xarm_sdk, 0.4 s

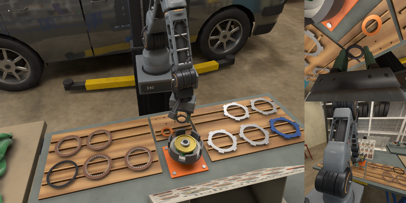R 408 60 74, 0 0 -100, -41 -91 0, 44. Base. Camera 1009 -102 673, -77 5 -64, 11 99 -5
arm.set_servo_cartesian([408.4, 60.2, 73.6, -179.8, -0.2, -24.4])
arm.set_gripper_position(397)
base.move(0.0, 0.0, 0.0)

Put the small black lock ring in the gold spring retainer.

arm.set_servo_cartesian([463.6, 52.5, 128.9, -179.8, -0.1, -24.4])
arm.set_gripper_position(360)
